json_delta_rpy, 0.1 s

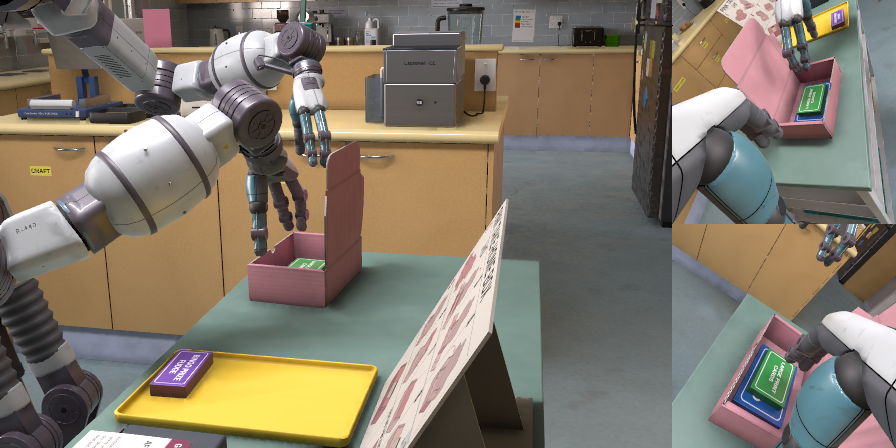R 544 -54 904, 6 2 -100, 19 98 3, 119, tips 22 -14 151, 30 129 154, 6 131 154. L 537 318 977, 0 -1 -100, -41 91 -1, 119, tips 21 13 152, 30 -130 153, 5 -130 155. Base. Camera 820 -1329 1269, -13 96 -26, 99 13 -2

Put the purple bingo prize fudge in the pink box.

{"right": {"position": {"x": -6.4, "y": -22.3, "z": 0.9}}}
